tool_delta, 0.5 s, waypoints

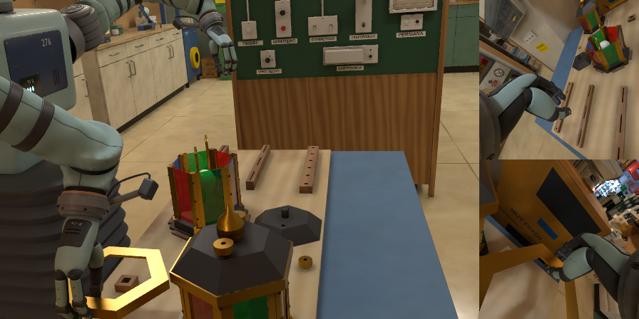R -226 372 492, 0 100 -1, -21 -1 -98, 16, tips 13 24 104, 17 52 106, 4 53 105. L -58 202 1211, -1 100 0, -64 0 77, 16, tips 13 -25 104, 18 -54 105, 3 -54 105. Base. Camera 491, -3 35 94, 100 8 0

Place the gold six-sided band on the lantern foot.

R504477425500500497485t502518493i499489495m500495498 L500500500500500500499t500500500i500500500m500500500 B500500500
